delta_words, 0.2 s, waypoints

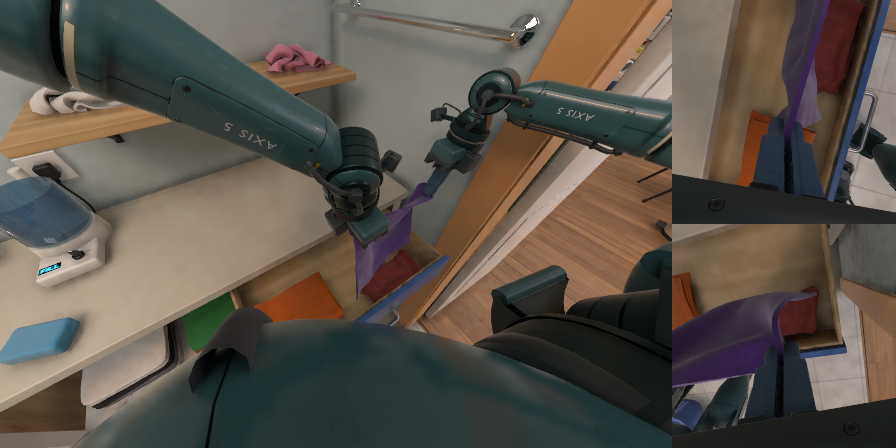R 220 336 404, -18 98 1, 81 14 56, 3. L 39 337 279, 10 94 33, 55 22 -81, 3. Base. Head -20 49. Camera 1398, 0 75 66, 100 0 0

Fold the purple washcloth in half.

R down 20 tipaway 2 cw 1 tipleft 1 close 1 L down 20 tipaway 0 close 2 B500500501
